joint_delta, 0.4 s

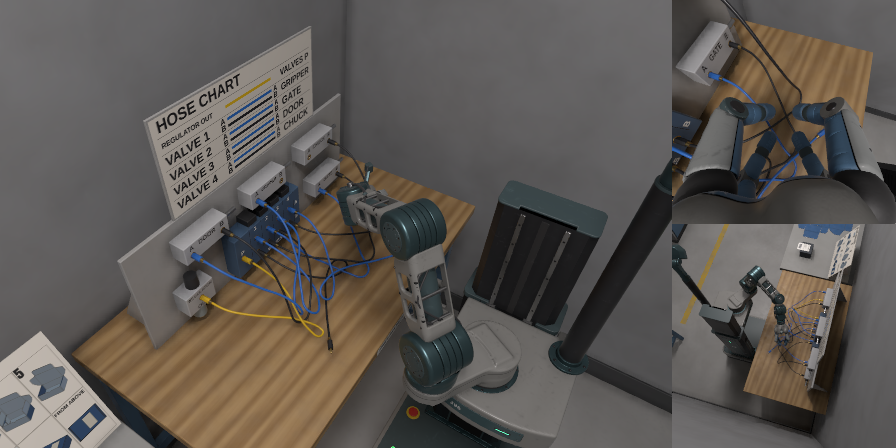R joints 31 87 20 104 30 18 159, -175 -461 189, -65 -24 -72, 25 83 -50, 39, tips 0 -29 158, 29 0 158, 0 29 158, -29 0 158. Torso joints 577. Base. Camera 788 41 1146, -62 -39 -69, -54 84 1

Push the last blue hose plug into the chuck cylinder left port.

R527441570443631568607500t500500500i500500500m500500500r500500500 B500500500
